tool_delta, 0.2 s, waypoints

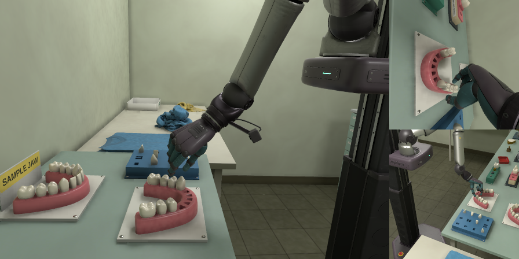R -28 267 635, -36 87 33, -65 1 -76, 22, tips 16 21 125, 15 72 126, 7 44 68, -10 41 60, -22 40 54. Base. Camera 352, 1 24 97, 100 -4 0

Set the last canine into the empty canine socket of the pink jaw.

R453482511512501522499t500501500i499500500m499500505r500499505l501499504 B500500500
